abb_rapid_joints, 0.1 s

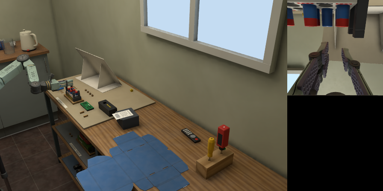R joints -18 104 95 137 -15 -100 74, 670 -323 137, 95 -28 -11, 28 96 -1, 26. Torso joints 561. Base. Camera -481 -1953 980, 69 56 -45, 62 -79 -3
MoveAbsJ [-17.7,104.3,95.1,137.1,-14.9,-99.5,74.3], vmax, fine, tool0;
g_MoveTo 25.9;
Set_torso [561.2];
Set_base [0.0,0.0,0.0];

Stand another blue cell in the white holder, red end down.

MoveAbsJ [-25.9,104.9,81.9,136.2,-36.0,-92.1,83.5], vmax, fine, tool0;
g_MoveTo 26.9;
Set_base [0.0,-0.2,0.0];
